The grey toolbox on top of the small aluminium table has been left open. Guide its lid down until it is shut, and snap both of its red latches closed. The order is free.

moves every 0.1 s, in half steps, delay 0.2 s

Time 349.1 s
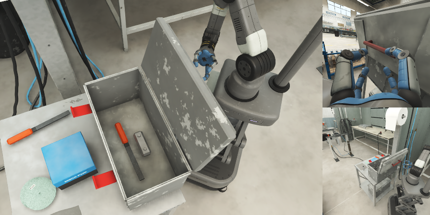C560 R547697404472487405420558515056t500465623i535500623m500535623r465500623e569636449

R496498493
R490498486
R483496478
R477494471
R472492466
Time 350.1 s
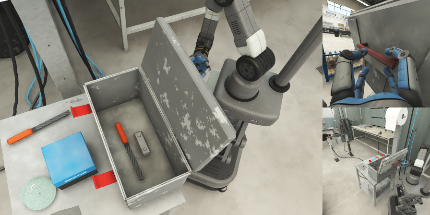C560 R539695394472487405420558515053t500467623i533500623m500533623r467500623e562634442

R489496491t500504500i496500500m500496500r504500500
R493496496t500505500i495500500m500495500r505500500
R493498498t500505500i495500500m500495500r505500500
R493496496499500498500t500505500i495500500m500495500r505500500
R490492494503500495500t500505500i495500500m500495500r505500500
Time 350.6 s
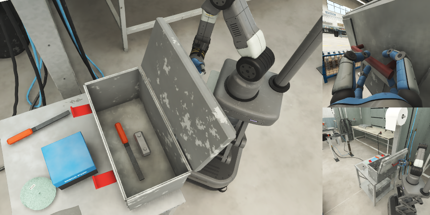C560 R535694390472487405420558515039t500474623i527500623m500527623r473500623e559633438

R488486493506500490500t500505500i495500500m500495500r505500500
R481478491507500481500t500505500i495500500m500495500r501500500
R473472487509500474500t500505500i495500500m500495500
R468470484513500471500t500505500i495500500m500495500r501500499
R464470481514500469500t500505500i495500500m500495500
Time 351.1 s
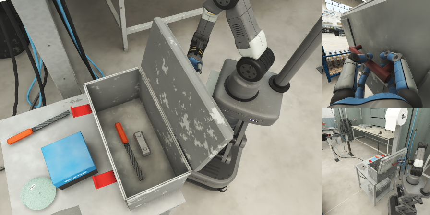C560 R532691388471492405425564518025t500481623i520500623m500520623r476500624e562629433

R459472480516502467500t500505500i495500500m500495500
R457474481515502465500t500505500i495500500m500495500
R457478479515500465500t500505500i495500500m500494500
R455480479513500465500t500505500i495500500m500494500
R455484479513502465500t500505500i494500500m500494500
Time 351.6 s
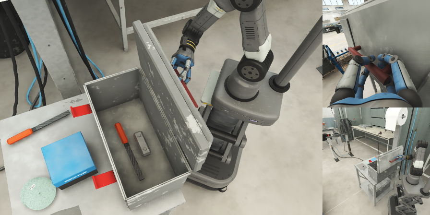C560 R521685383472515405447580528011t500489623i513500623m500513623r475500624e571619419

R455488479516502467500t500506499i494500499m500494499
R453494480516500467500t500506499i494500499m500494499
R452498478515500465500t500506496i493500496m500493496r508500497
R452502478515502465500t500512492i484500489m500484489r518500492
R453506480515502465500t500518487i477500482m500476482r526500487
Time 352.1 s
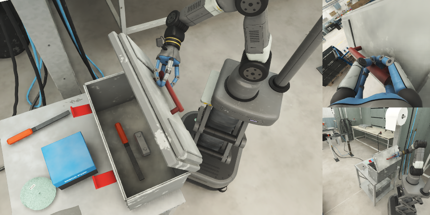C560 R509682378481536409474588540002t500492625i508500624m500508624r475500624e571618413

R455510481515500465500i476500483m500477483r526500487
R454512484515500465500i477500483
R456514485514502467500
R456518485514502467500
R459520487514502467500
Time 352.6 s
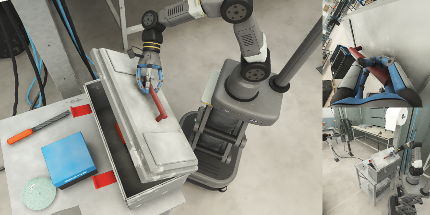C560 R496685371496554416503584554000t500494623i506500623m500504622r477500623e560624411

R461522488514502469500
R468522490513502471500
R473520493509502474500
R478518496509502479500
R481514497508502483500
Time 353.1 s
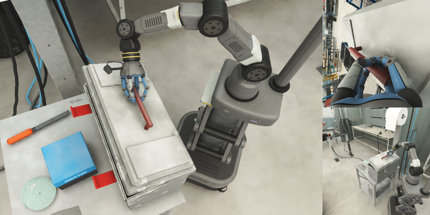C560 R486693367513564424527571565000t500494623i506500623m500504622r477500623e545636408

R483512499504500486500
R485510500503500487500
R488508501503502489500
R490506501504502491500
R492504502502502493500
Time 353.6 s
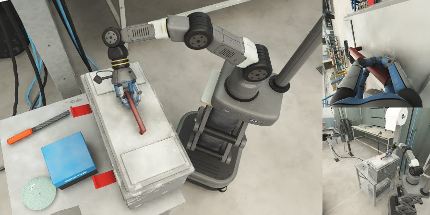C560 R482698365524566429538561569000t500494623i506500623m500504622r477500623e536648406

R495500504501502496500
hold
hold
hold
R499496504
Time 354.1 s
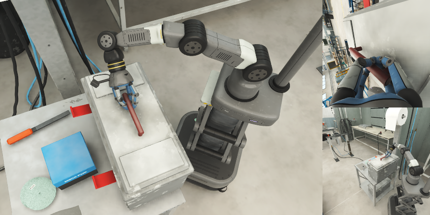C560 R481700364528567431542557571000t500494623i506500623m500504622r477500623e533654405

R499500504t500516489i478500484m500480485r524500488
R499500504t500506494i489500491m500491492r516500492
R499500504t500487499i511500499m500513500r500500498
R502496506499500502500t500475501i526500501m500529502r489500501
R502490506t500476501i527500502m500530503r487500501
R504488505t500476500m500523502r486500501
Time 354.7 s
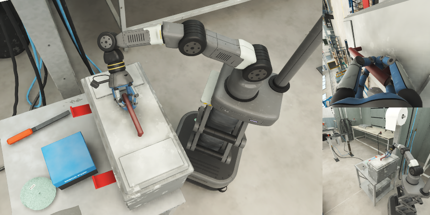C560 R480701364527566430542557571006t500489622i510500621m500508621r477500622e533654405

R505488503499500502500t500490499i511500500r493500500
R504488501t500496500m500509500r498500500
R502486501t500501500m500507500
R503482503498500501500m500502500
R502478508t500501500
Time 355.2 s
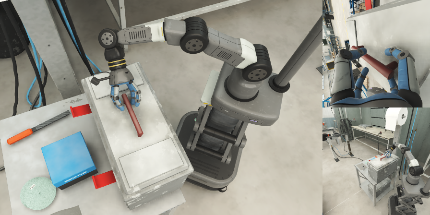C560 R481698365526566430541558570058t500464623i534500623m500535623r464500623e534652406

R501472512m500498500
R498464515501500502500
R493456512502502506500
R486452508501504512500
R477452498503508520500
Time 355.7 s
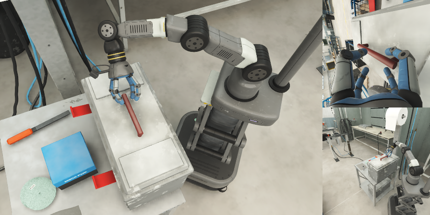C560 R480691368525566430540559570057t500465623i535500623m500535623r465500623e534651407

R468456488506510527500
R461464480507512531500
R454474478507516531500
R449486473507518531500
R444496470509518531500
